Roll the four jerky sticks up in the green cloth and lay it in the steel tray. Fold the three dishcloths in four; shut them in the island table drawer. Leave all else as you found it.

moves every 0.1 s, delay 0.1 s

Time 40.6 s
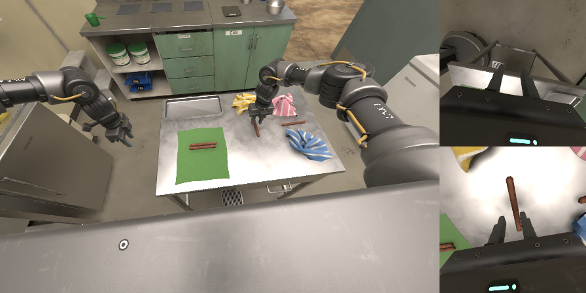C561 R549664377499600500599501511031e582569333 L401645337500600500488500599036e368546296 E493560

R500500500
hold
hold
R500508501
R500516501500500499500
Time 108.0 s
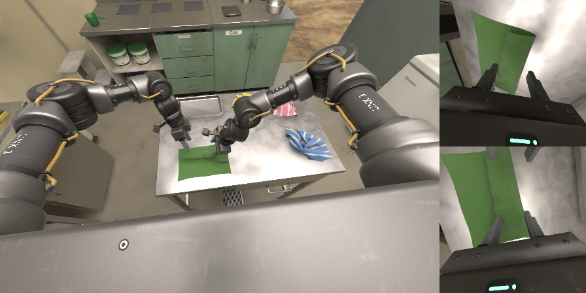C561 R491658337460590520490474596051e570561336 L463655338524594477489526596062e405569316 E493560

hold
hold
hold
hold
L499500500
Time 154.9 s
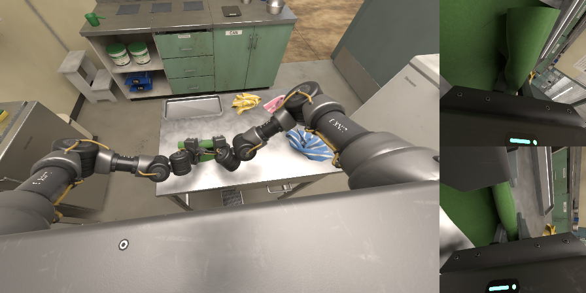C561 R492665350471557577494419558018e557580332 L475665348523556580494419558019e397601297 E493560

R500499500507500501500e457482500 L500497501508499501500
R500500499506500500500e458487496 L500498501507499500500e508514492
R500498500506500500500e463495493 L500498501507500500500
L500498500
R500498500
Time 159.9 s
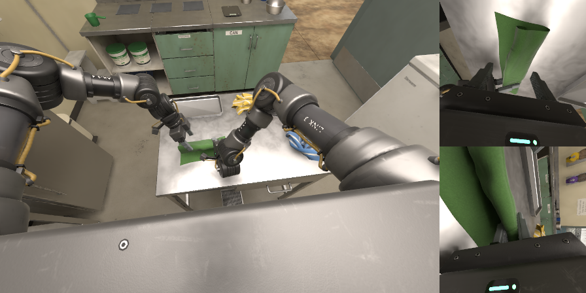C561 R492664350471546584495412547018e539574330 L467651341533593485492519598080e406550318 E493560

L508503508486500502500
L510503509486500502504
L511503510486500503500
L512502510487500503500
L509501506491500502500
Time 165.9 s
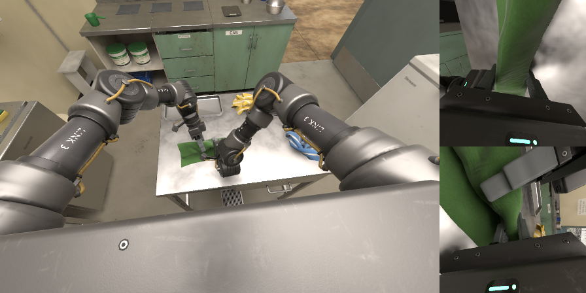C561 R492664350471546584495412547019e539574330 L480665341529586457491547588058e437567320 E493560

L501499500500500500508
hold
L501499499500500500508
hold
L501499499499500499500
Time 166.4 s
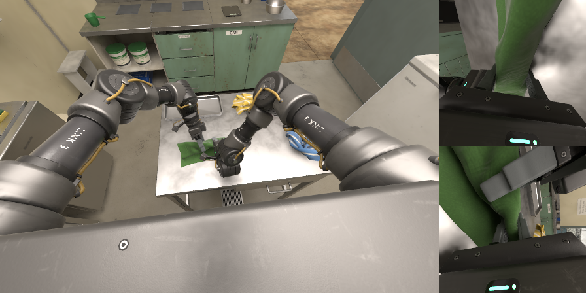C561 R492664350471546584495412547019e539574330 L480665341528586458491546588057e437567320 E493560

hold
hold
hold
hold
hold
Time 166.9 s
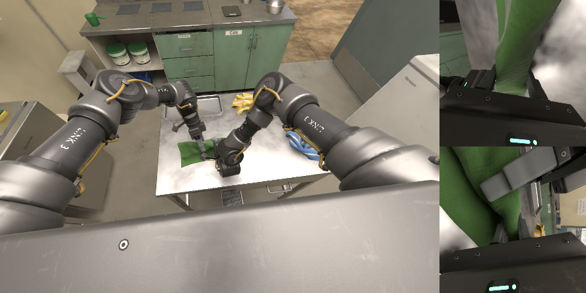C561 R492664350471546584495412547019e539574330 L480665341529586457491547588057e437567320 E493560

hold
L500500500
hold
hold
L501499500
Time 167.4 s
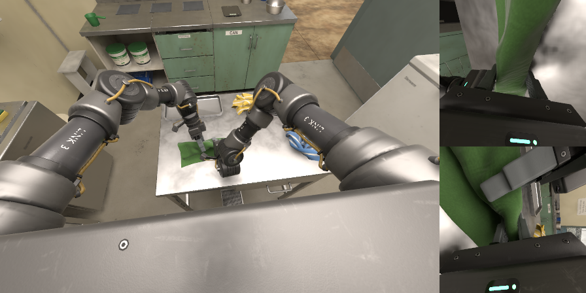C561 R492664350471546584495412547019e539574330 L480665341529586457491547588057e437567320 E493560

hold
hold
hold
hold
hold
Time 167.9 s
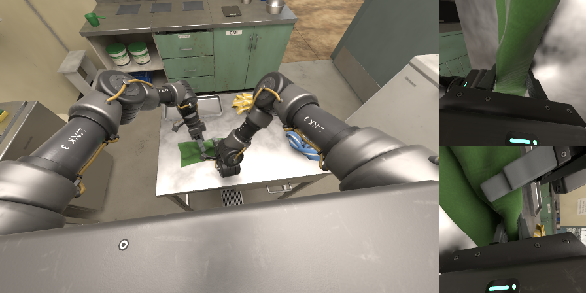C561 R492664350471546584495412547019e539574330 L480665341529586457491547588057e437567320 E493560

hold
hold
hold
hold
hold
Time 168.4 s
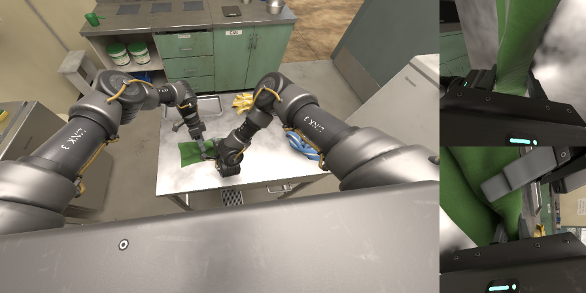C561 R492664350471546584495412547019e539574330 L480665341529586457491547588057e437567320 E493560

hold
hold
hold
hold
hold
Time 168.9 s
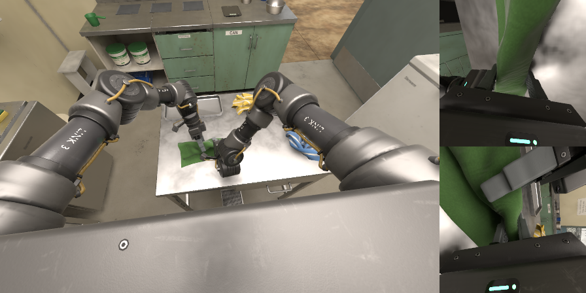C561 R492664350471546584495412547019e539574330 L480665341529586457491547588057e437567320 E493560

hold
hold
hold
hold
hold
hold
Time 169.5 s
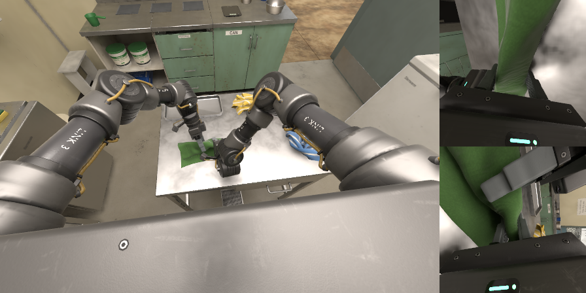C561 R492664350471546584495412547019e539574330 L480665341529586457491547588057e437567320 E493560

hold
L500499500500500500508
hold
hold
hold
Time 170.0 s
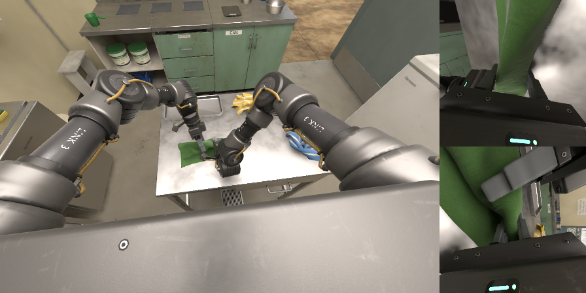C561 R492664350471546584495412547019e539574330 L480665341529586457491547588057e437567320 E493560

hold
hold
hold
hold
hold
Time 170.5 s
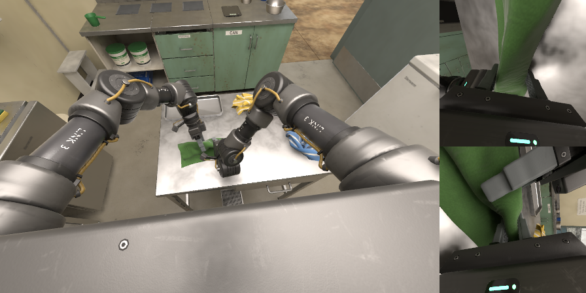C561 R492664350471546584495412547019e539574330 L480665341529586457491547588056e437567320 E493560

hold
hold
hold
hold
hold
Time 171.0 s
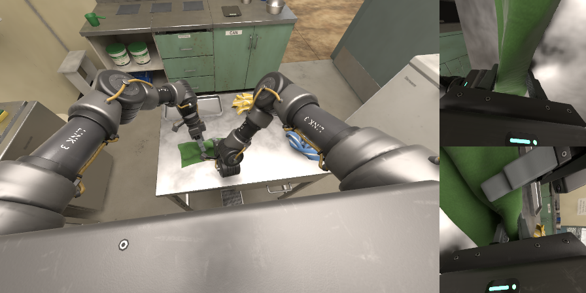C561 R492664350471546584495412547019e539574330 L480665341529586457491547588057e437567320 E493560

hold
hold
hold
hold
hold
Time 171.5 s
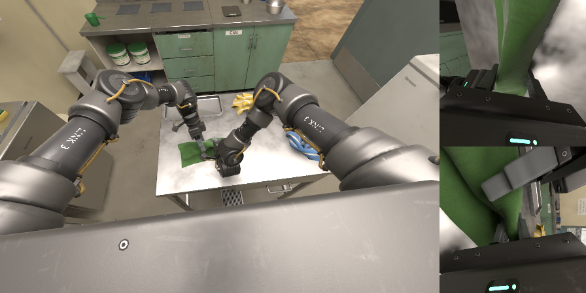C561 R492664350471546584495412547019e539574330 L480665341529586457491547588057e437567320 E493560

hold
hold
hold
hold
hold
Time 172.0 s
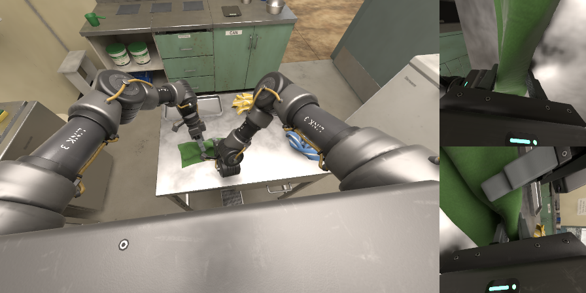C561 R492664350471546584495412547019e539574330 L480665341529586457491547588056e437567320 E493560

hold
hold
hold
hold
hold
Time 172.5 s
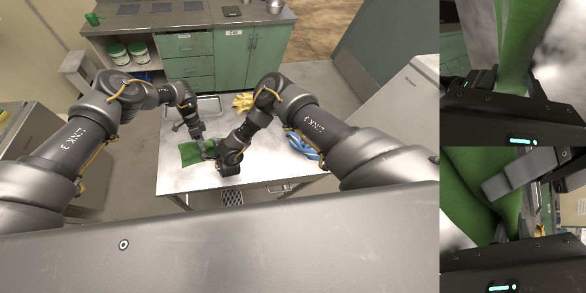C561 R492664350471546584495412547019e539574330 L480665341529586457491547588056e437567320 E493560

hold
hold
hold
hold
hold
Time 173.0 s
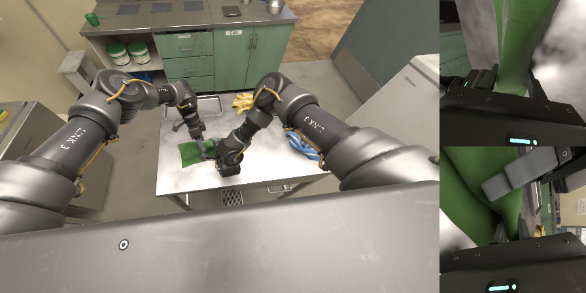C561 R492664350471546584495412547019e539574330 L480665341529586457491547588056e437567320 E493560

hold
hold
hold
R499500500501500500510
R499500500501500500517
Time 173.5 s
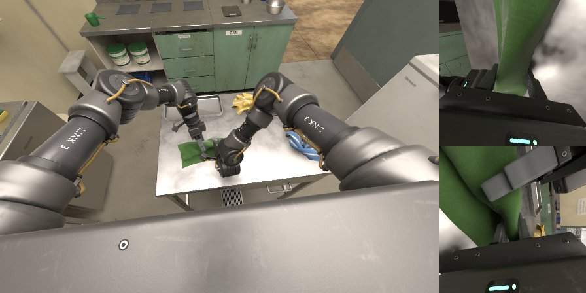C561 R492664350471546584495412547019e539575330 L480665341529586457491547588056e437567320 E493560

L501500499500500500508
R500499500500499500507 L500500499500500500508
R501498497499499500500
R502497494498500500500
R503497494498500500500
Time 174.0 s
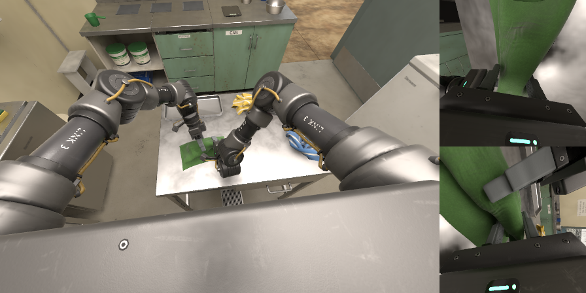C561 R492664349470547583495412548037e539574331 L480665341529586457491547588053e437567320 E493560

hold
R500499499
hold
hold
hold
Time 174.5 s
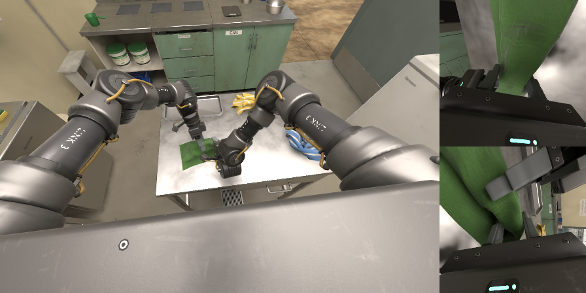C561 R492663348470548582494413549037e540574331 L480665341529586457491547588053e437567320 E493560

hold
R503498493499500500500
R505496486498500500503
R507495483497500500500
R507494484497500500504
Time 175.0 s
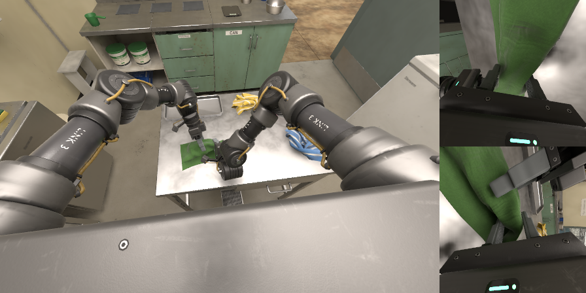C561 R494662343470550581494414551040e545575331 L480665341529586457491547588053e437567320 E493560

R507495486
R507495487498500500500
R507494488497500499500
R507493490497501500503
R508493492497500500500
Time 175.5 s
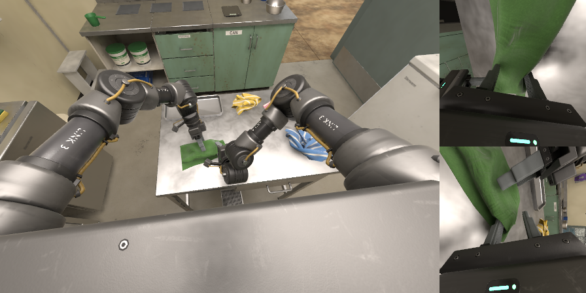C561 R497659337471554579494417555044e555579332 L480665341529586457491547588053e437567320 E493560

R508493494497500500503
R507493496493500499500
R507495496489500499503
R507494496488499500500
R505493495489499500500
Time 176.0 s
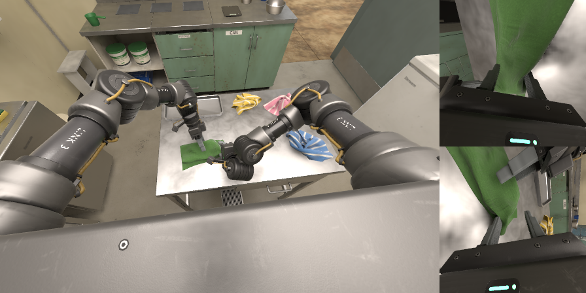C561 R501656335471565570493425566050e573584330 L480665341529586457491547588053e437567320 E493560

R505494498492499500500e540537475
Re511514490
Re487492507
Re481490509
Re478489510
